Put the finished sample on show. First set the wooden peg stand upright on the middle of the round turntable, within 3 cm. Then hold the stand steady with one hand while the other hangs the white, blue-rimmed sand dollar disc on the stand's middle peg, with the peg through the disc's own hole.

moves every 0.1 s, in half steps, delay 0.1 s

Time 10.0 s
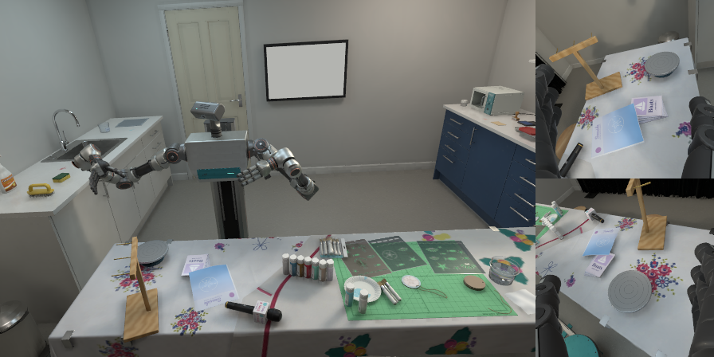C526 R296668602559544432420521444126t500425645i523574647m500574647r477574647e267708693 L463665587410531470485542589126t500576645i523426647m500426647r477426647e546713644

hold
R500498500 L500496500
R500490500e500488500 L500488500e500488500
R500478500e500478500 L500478500e499478502
R500466500e500466500 L499468502e499468502
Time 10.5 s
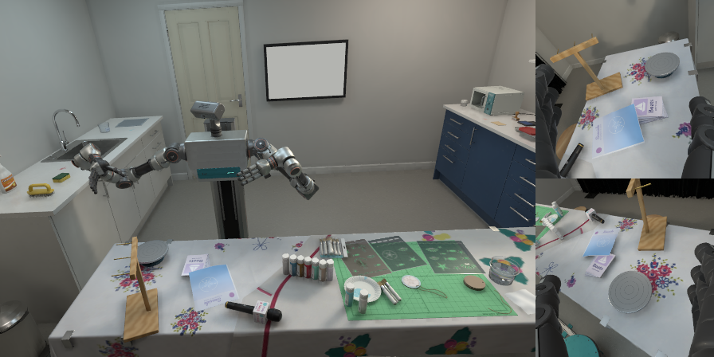C526 R296667602559544432420521444126t500425645i523574647m500574647r477574647e267707693 L463664587410531470485542589126t500576645i523426647m500426647r477426647e546712644

R500458500e500460500 L499460502e500460500
R500450500e498452499 L500450500e501452496
R500450500e496450499 L501448498e500452494
R500454500e498456499 L500454500e499456497
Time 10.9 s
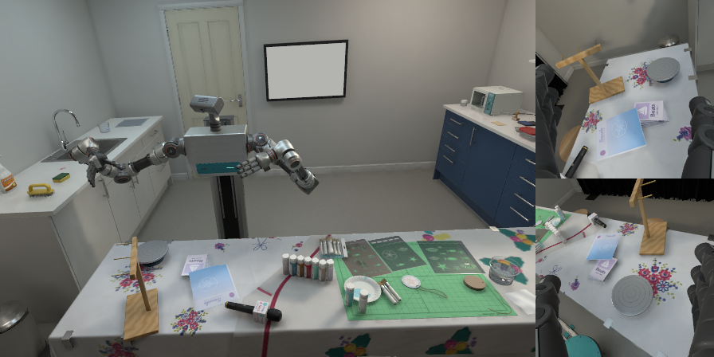C526 R296658602559544432420521444126t500425645i523574647m500574647r477574647e267698693 L463655587410531470485542589126t500576645i523426647m500426647r477426647e546703644

R500458500e500460500 L500460500e499460502
R500460500e502460501 L500460500e501460503
R500460500e500460500 L500460500e502458501
R500462500e500462500 L500462500e500462500
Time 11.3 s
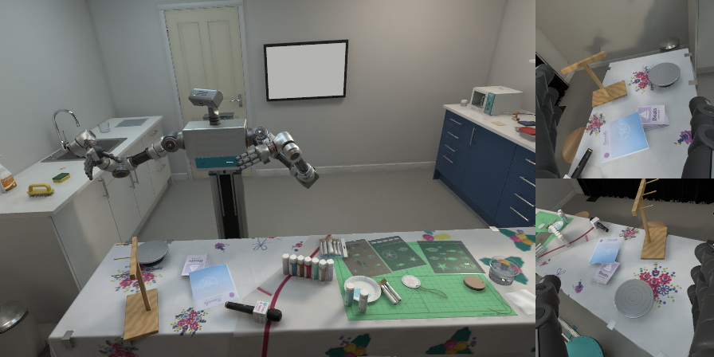C526 R296648602559544432420521444126t500425645i523574647m500574647r477574647e266688693 L463645587410531470485542589126t500576645i523426647m500426647r477426647e546694644

R500460500e500460500 L500460500e498462499
R500458500e500458500 L500458500e500458500
R500460500e500460500 L500460500e501460503
R500462500e500462500 L500462500e499460502
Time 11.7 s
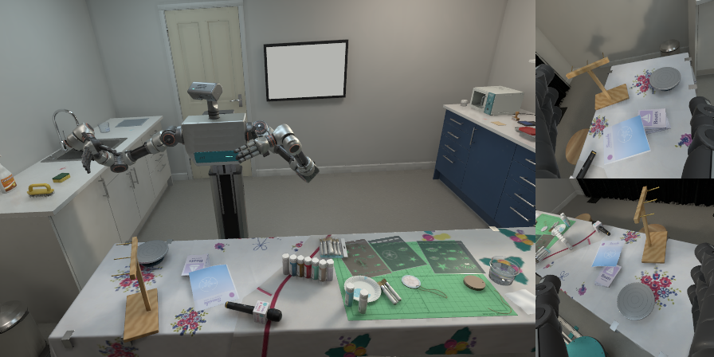C526 R296638602559544432420521444126t500425645i523574647m500574647r477574647e266679693 L463635587410531470485542589126t500576645i523426647m500426647r477426647e546685643

R500458500e500458500 L500458500e500458500
R500458500e500458500 L500458500e500458500
R500460500e500460500 L500460500e500460500
R500462500e500462500 L500462500e500462500
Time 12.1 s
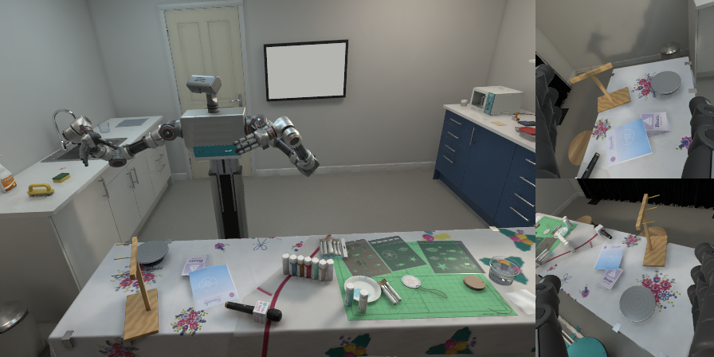C526 R296629602559544432420521444126t500425645i523574647m500574647r477574647e266670693 L463626587410531470485542589126t500576645i523426647m500426647r477426647e546676644

R500462500e500462500 L500462500e500462500
R500462500e500462500 L500462500e500462500
R500466500e502464501 L500466500e499464502
R500474500e505472504 L500474500e499470508
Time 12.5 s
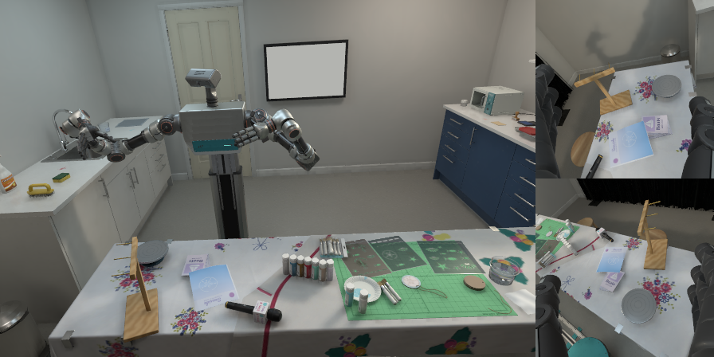C526 R296621602559544432420521444126t500425645i523574647m500574647r477574647e266662693 L463618587410531470485542589126t500576645i523426647m500426647r477426647e546667644

R500486500 L500486500
hold
hold
hold
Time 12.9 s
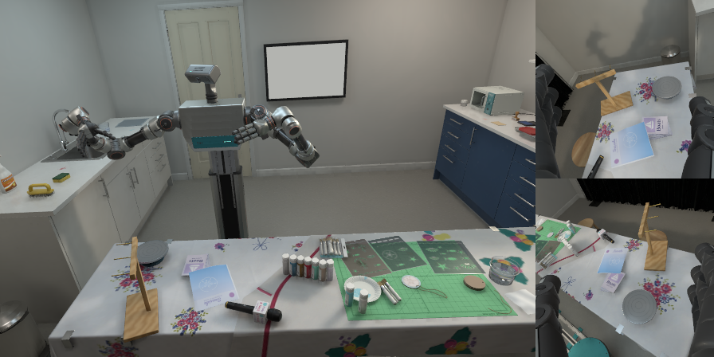C526 R296618602559544432420521444126t500425645i523574647m500574647r477574647e267658693 L463616587410531470485542589126t500576645i523426647m500426647r477426647e546663645

R500498500 L500498500
hold
B500499498
B500496490
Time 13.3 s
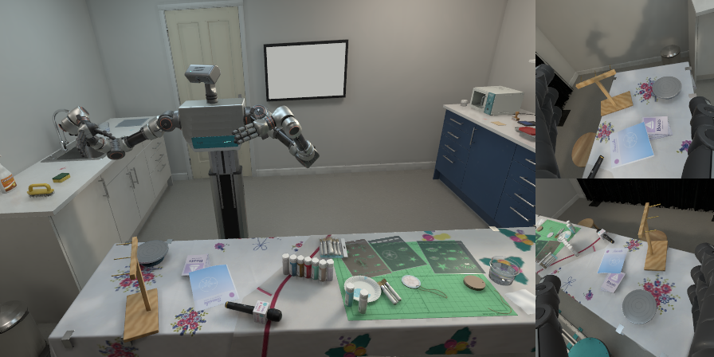C526 R296618602559544432420521444126t500425645i523574647m500574647r477574647e267658693 L463615587410531470485542589126t500576645i523426647m500426647r477426647e546663644

B500492477
B500487464
B500482453
B501478444
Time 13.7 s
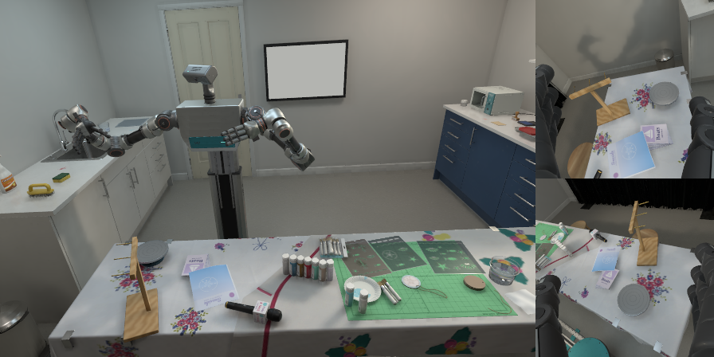C526 R284618612553544428416521451126t500425645i523574647m500574647r477574647e263658703 L449616584407531478492542590126t500576645i523426647m500426647r477426647e538663636

B503476436
B504473430
B505472426
B507471424
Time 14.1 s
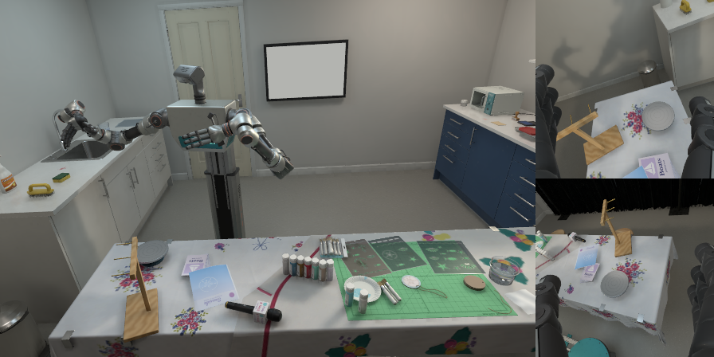C526 R254618640538544418407521468126t500425645i523574647m500574647r477574647e252658732 L410616579405531497511542590126t500576645i523426647m500426647r477426647e510663615

B509472424
B510474427
B510476432
B511479438
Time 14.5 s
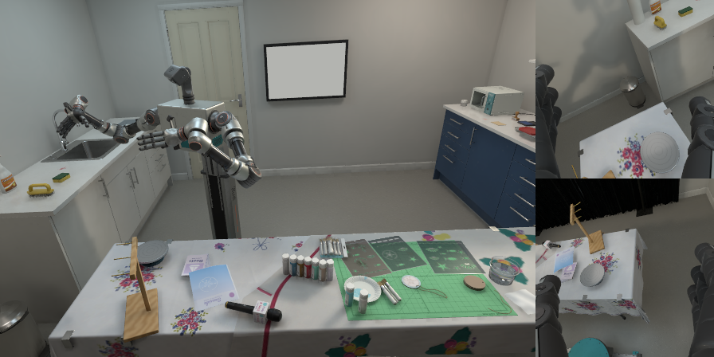C526 R227618676519543412403521490126t500425645i523574647m500574647r477574647e247658766 L365615582407531518531542585126t500576645i523426647m500426647r477426647e471663593

B511483447
B509486457
B506490468
B504494481
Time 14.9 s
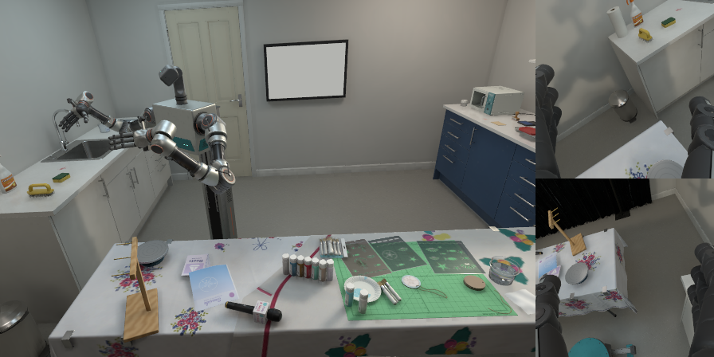C526 R215618701505544410402521505126t500425645i523574647m500574647r477574647e248658789 L337615587411531532543542580126t500576645i523426647m500426647r477426647e441663581

B502498493
hold
hold
hold
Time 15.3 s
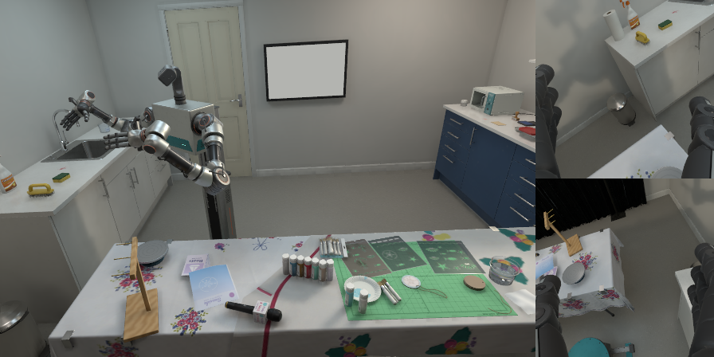C526 R214618704503544410403521507126t500425645i523574647m500574647r477574647e249658794 L334615587411531534545542579126t500576645i523426647m500426647r477426647e434663579

hold
L497500501501500498500t500499500i500501500m500501500r500501500
L502506492504496493500t500494500i500506500m500506500r500506500
L506512481508490488500t500488500i500512500m500512500r500512500
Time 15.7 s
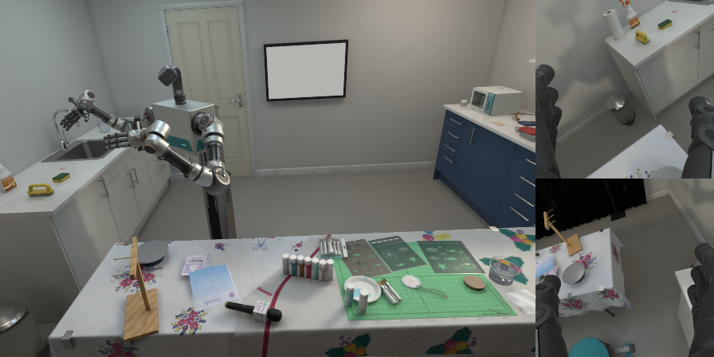C526 R213618705503544410403521507126t500425645i523574647m500574647r477574647e249658794 L333616588412532534545541579126t500575645i523427647m500427647r477427647e434663579

L509518471514486483500t500488500i500512500m500512500r500512500
L510522468516484478500t500490500i500511500m500511500r500511500
L509524467516482476500t500493500i500511500m500511500r500511500
L509524465517480474500t500495500i500511500m500511500r500511500
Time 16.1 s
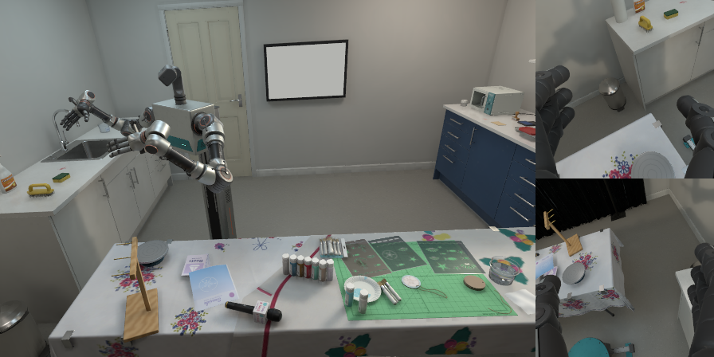C526 R214618704503544410403521507126t500425645i523574647m500574647r477574647e249658794 L336620581413541528541527587103t500562645i523441647m500441647r477441647e438660578

L509524465519478475500t500495500i500511500m500511500r500511500
L510526463519478475500t500493500i500511500m500511500r500511500
L510526463516476476500t500492499i500511500m500511500r500511500
L512526464514476477500t500491499i500512500m500512500r500512500
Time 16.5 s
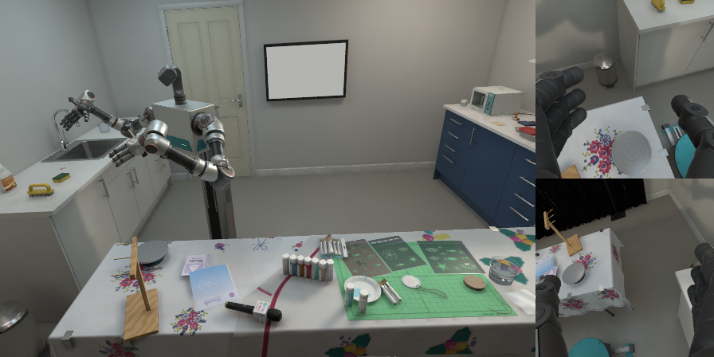C526 R214618705503544410403521507126t500425645i523574647m500574647r477574647e249658794 L337625574418552522531509595087t500557646i523453647m500453647r477453647e441654577

L510524463516476478500t500490500i500512500m500512500r500512500
L509526465516474478500t500490500i500512500m500512500r500512500
L510526463514472477500t500490500i500505500m500505500r500505500
L509526465513472479500t500490500i500506500m500506500r500506500
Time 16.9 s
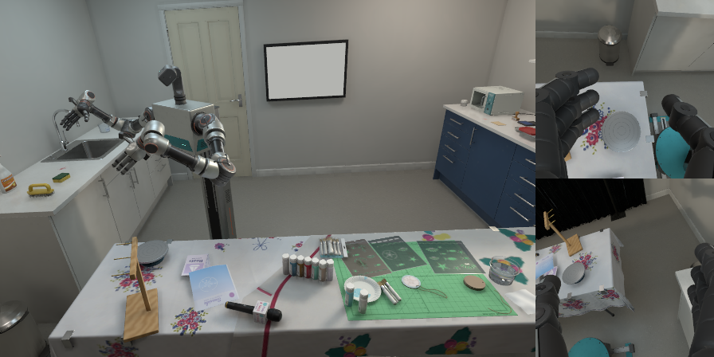C526 R214618705503544410403521507126t500425645i523574647m500574647r477574647e249658794 L340631566424563514513493599063t500547645i523467647m500467647r477467647e443650576

L509524465512472481500t500489500
L510526463512472481500t500488500
L510526463512470481500t500498499i500503499m500503499r500503499
L509526465511468480500t500490498i500506499m500506499r500506499
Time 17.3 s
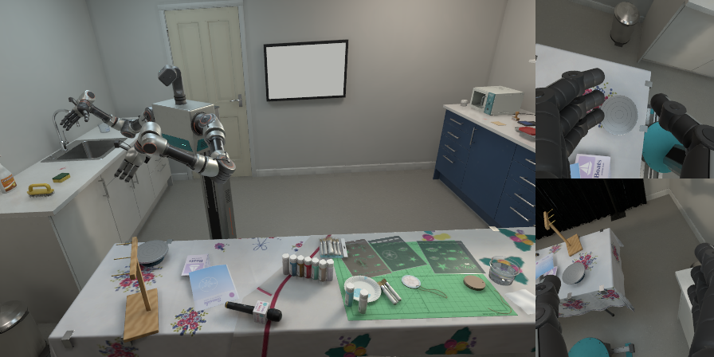C526 R214618705503544410403521507126t500425645i523574647m500574647r477574647e249658794 L342638557433574505487481597044t500534645i523472647m500472647r477472647e443646575

L509526465510468482500t500496500i500501500m500501500r500501500
L509526465510468482500t500493499i500502500m500502500r500502500
L510524463507468483500t500498500i500498500m500498500r500498500
L510526463507468483500i500498500m500498500r500498500
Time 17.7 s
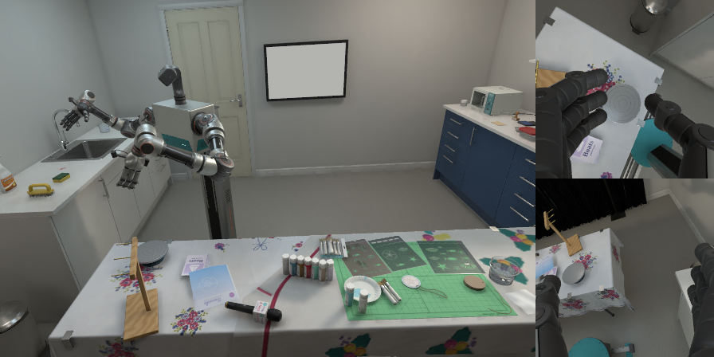C526 R214618705503544410403521507126t500425645i523574647m500574647r477574647e249658794 L345644549444583497461477589036t500529644i523475646m500475646r477475646e442643574

L509526465507466485500
L509526465507466485500
L509526465504466487500
L507526465502466486500
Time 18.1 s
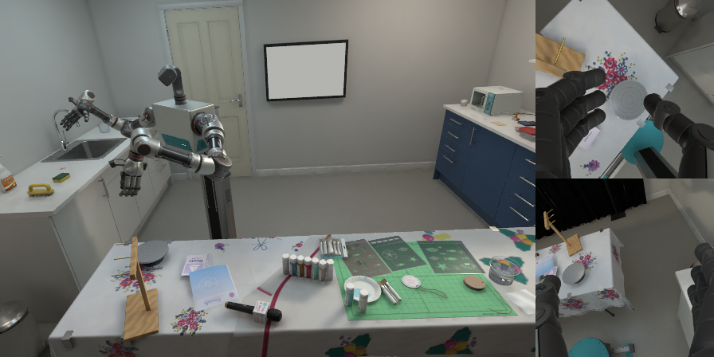C526 R214618705503544410403521507126t500425645i523574647m500574647r477574647e249658794 L347649542454588490441478577037t500528644i523473646m500473646r477473646e440641573

L507526465502466486500
L510526463502464488500
L510526463501464490500
L509526465501464490500
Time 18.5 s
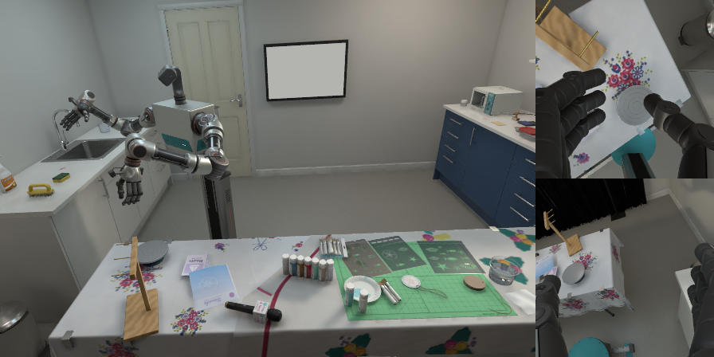C526 R214618705503544410403521507126t500425645i523574647m500574647r477574647e249658794 L349655534466592482421483558037t500528644i523473646m500473646r477473646e437640572

L509528465499464489500
L507528465497464491500
L507526465496464492500
L509526465496464492500
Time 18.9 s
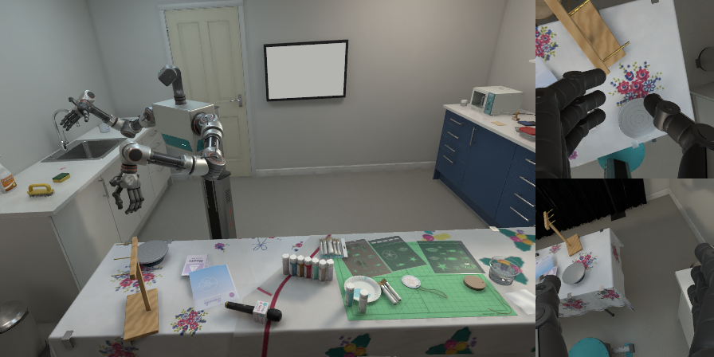C526 R214618705503544410403521507126t500425645i523574647m500574647r477574647e249658794 L352662525481594473406490531037t500528644i523473646m500473646r477473646e433640571

L510526463494464492500e477506499
L510528463492464491500
L507528465492464493500
L507528465492464493500
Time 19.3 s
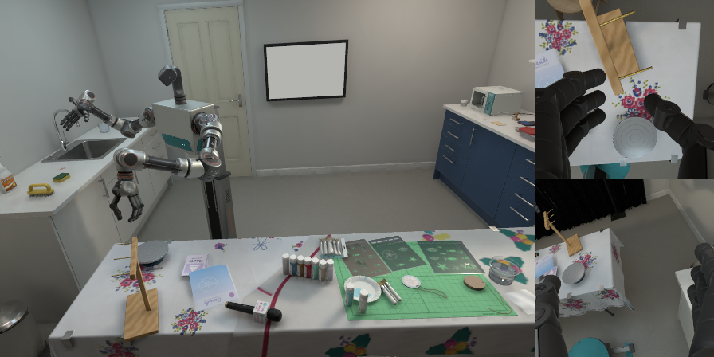C526 R214618705503544410403521507126t500425645i523574647m500574647r477574647e249658794 L354668517495594466400496505037t500528644i523473646m500473646r477473646e428640571

L509528465491464495500
L510530463489466494500
L510538461489468494500e480494498
L509548459490472497500e480494498
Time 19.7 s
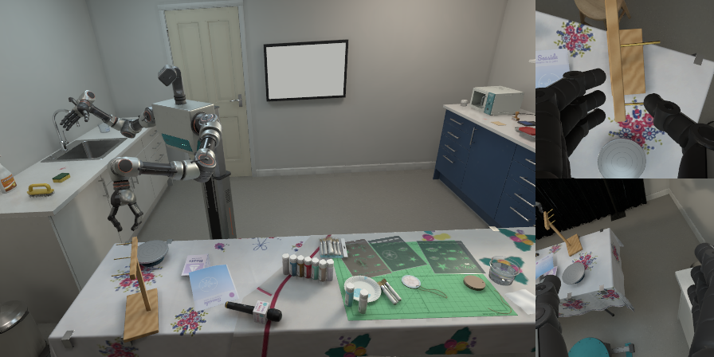C526 R214618705503544410403521507126t500425645i523574647m500574647r477574647e249658794 L356674508508592461402500478037t500528644i523473646m500473646r477473646e423641570

L510552461494482498500e485506501
L509548471496492499500e491516503
L507530485
L503510497
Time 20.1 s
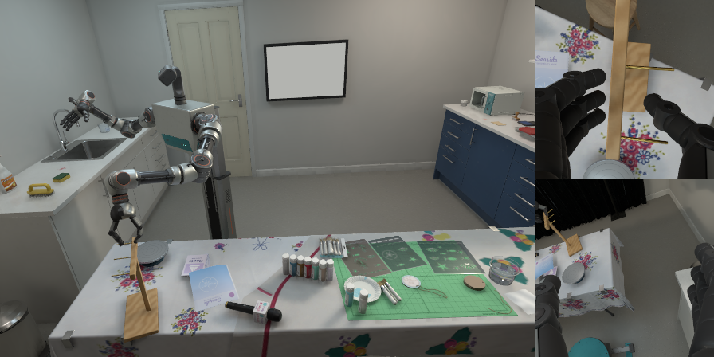C526 R214618704503544410403521507126t500425645i523574647m500574647r477574647e249658794 L359685501515590459406500467037t500528644i523473646m500473646r477473646e419642570

hold
hold
L504520493t500501500
L511540485t500498500i500502500m500502500r500502500
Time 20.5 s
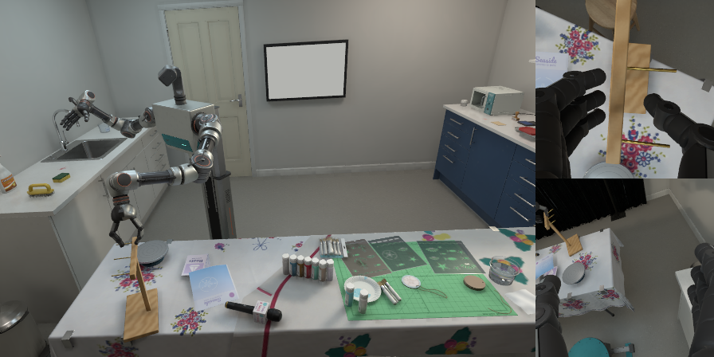C526 R214618705503544410403521507126t500425645i523574647m500574647r477574647e249658794 L359685501515590458406500467037t500528644i523473646m500473646r477473646e420642571

L514548483t500499500i500501500m500501500r500501500
L514544483500502500500t500498500i500501500m500501500r500501500
L507526490t500500501
hold
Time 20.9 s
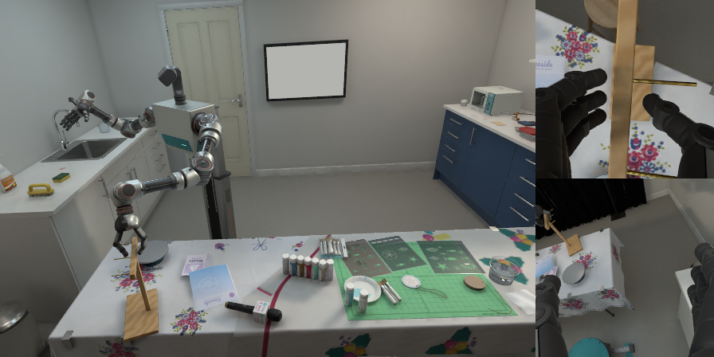C526 R214618704503544410403521507126t500425645i523574647m500574647r477574647e249658794 L362695497514590458405500468035t500527644i523474646m500474646r477474646e420645571

hold
hold
Lt500497500i500502500m500502500r500502500
Lt500491500i500508500m500508500r500508500
Lt500487500i500512500m500512500r500512500
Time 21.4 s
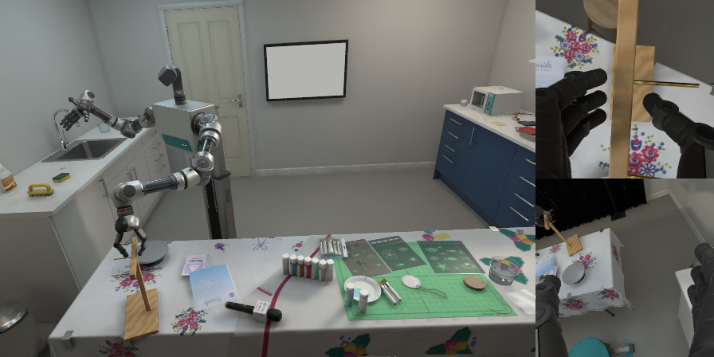C526 R214618705503544410403521507126t500425645i523574647m500574647r477574647e249658794 L362695497514590458405500468035t500527645i523475646m500475646r477475646e420646571

Lt500487500i500512500m500512500r500512500
Lt500497499i500501500m500501500r500501500
Lt500489495i500505498m500505498r500505498
Lt500481490i500509496m500509496r500509496
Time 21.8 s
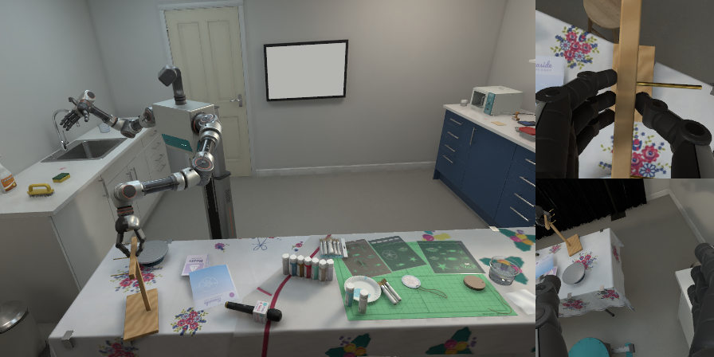C526 R214618705503544410403521507126t500425645i523574647m500574647r477574647e249658794 L362695497514590458405500468015t500517646i523484647m500485647r477485647e420646571

Lt500476488i500513495m500513495r500513495
Li500513495
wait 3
Lm500513495
hold
L500496500
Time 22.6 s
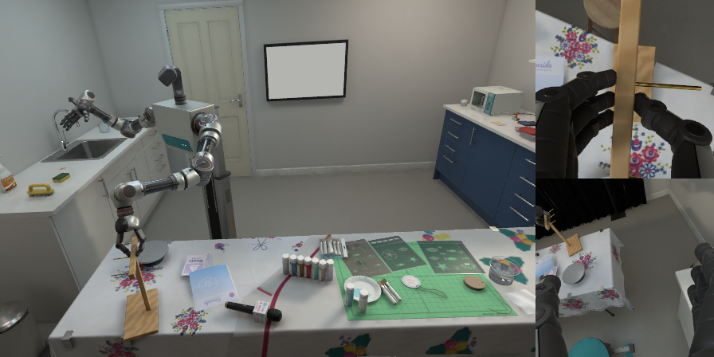C526 R214618704503544410403521507126t500425645i523574647m500574647r477574647e249658794 L362695497514590458405500468012t500515644i523485646m500485646r477485646e420646571

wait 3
L499488502
L499474502
L499458502
L499444502
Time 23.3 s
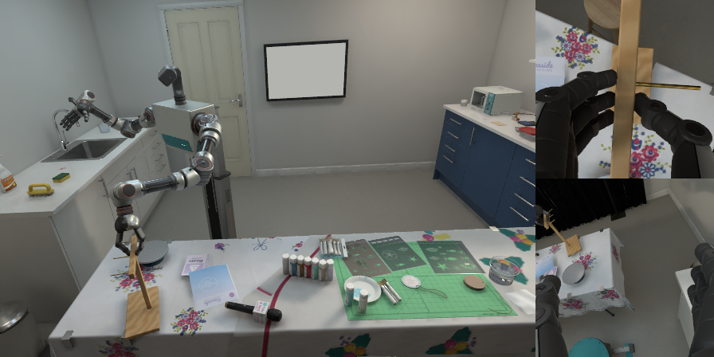C526 R214618704503544410403521507126t500425645i523574647m500574647r477574647e249658794 L362694497514590458405500468012t500515644i523485646m500485646r477485646e420645571

L499434504499498502500
L499432504
L499440504500494500500
L498452506500492500500
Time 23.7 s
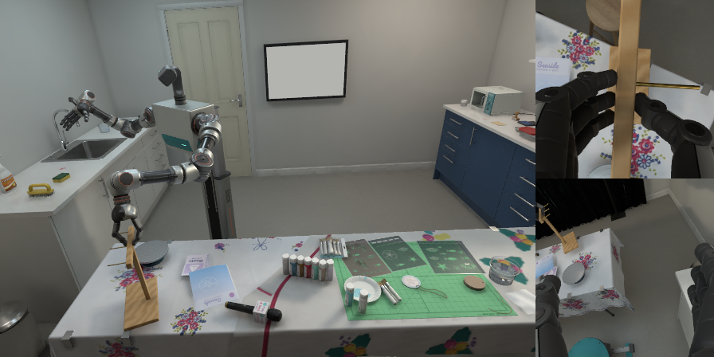C526 R214618704503544410403521507126t500425645i523574647m500574647r477574647e249658794 L362681497514590459406500467012t500515644i523485646m500485646r477485646e421639570

L496470507500490500500
L493484508498488499500
L492492512498486499500e488488498
L493494515500484500500e488486498
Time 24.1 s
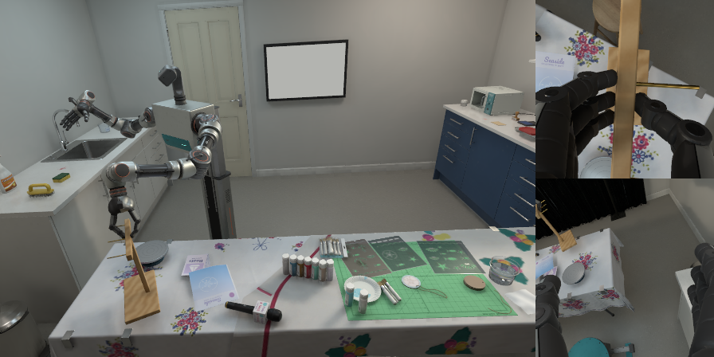C526 R214618704503544410403521507126t500425645i523574647m500574647r477574647e249658794 L361674499518590460408500460012t500515644i523485646m500485646r477485646e418636569

L492496518500482500500e488482498
L489498522500480500500e485484500
L488496525500478500500e481490500
L487496527500476500500e481488500
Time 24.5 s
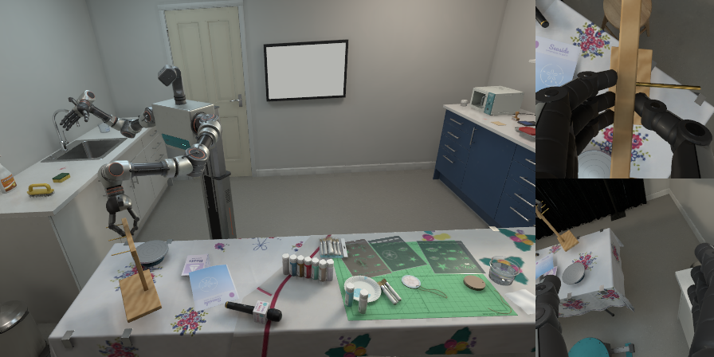C526 R214618704503544410403521507126t500425645i523574647m500574647r477574647e249658794 L359674502523590463414500448012t500515644i523485646m500485646r477485646e415633569

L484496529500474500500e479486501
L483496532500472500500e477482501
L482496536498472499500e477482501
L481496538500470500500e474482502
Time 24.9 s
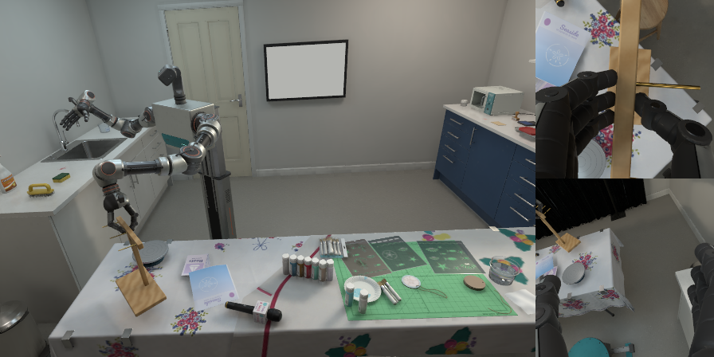C526 R214618704503544410403521507126t500425645i523574647m500574647r477574647e249658794 L356674508530590468426500433012t500515644i523485646m500485646r477485646e410630569

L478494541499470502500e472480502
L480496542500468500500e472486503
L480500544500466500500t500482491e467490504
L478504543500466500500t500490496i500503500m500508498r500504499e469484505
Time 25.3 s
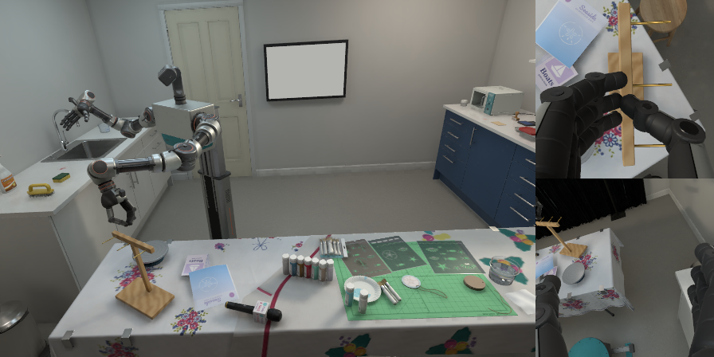C526 R214618704503544410403521507126t500425645i523574647m500574647r477574647e249658794 L352674516535590474441499419000t500504640i523493643m500491644r477491644e405627570

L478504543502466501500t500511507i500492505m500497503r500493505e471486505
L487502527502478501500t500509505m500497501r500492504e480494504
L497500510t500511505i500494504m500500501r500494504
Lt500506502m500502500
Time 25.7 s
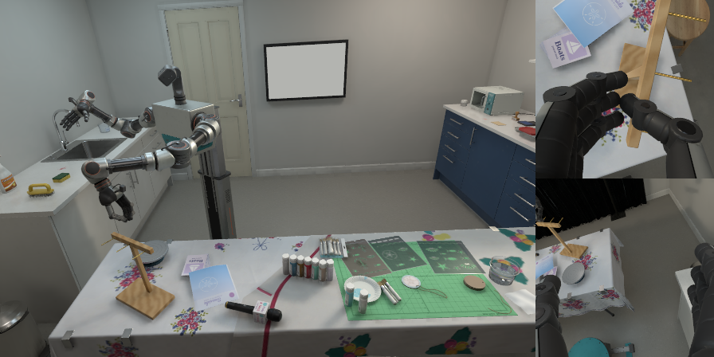C526 R213618704503544410403521507126t500425645i523574647m500574647r477574647e249658794 L348674525541590484464500407001t500506642i523491645m500488646r477492645e399624571

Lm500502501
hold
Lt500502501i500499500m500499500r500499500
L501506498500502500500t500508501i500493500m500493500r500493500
